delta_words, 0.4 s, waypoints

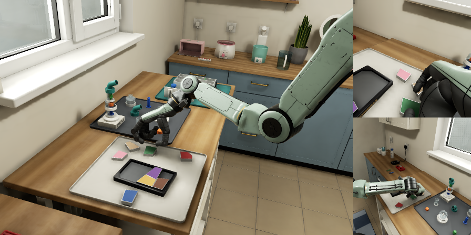R -60 592 897, -7 93 -36, -98 0 19, 24, tips 22 26 129, 22 86 130, 8 52 90, -13 48 80. Camera 1450, 3 46 89, 100 -6 0

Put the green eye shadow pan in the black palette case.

R down 25 away 1 open 1t500500500i500500500m500500500r500500500
